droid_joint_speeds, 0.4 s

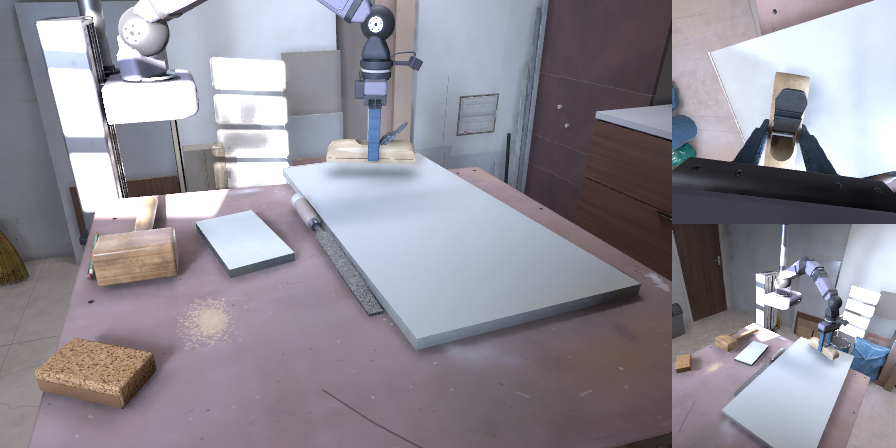R joints 29 53 70 0 58 -7, 523 -256 66, -1 0 -100, -38 -93 0, 52. Torso joints 886. Camera 106 -1276 402, 27 86 -43, 95 -31 -1

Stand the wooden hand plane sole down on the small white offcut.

[0.39, -0.28, 0.48, 0.00, -0.21, 0.11, 0.71, 0.000]
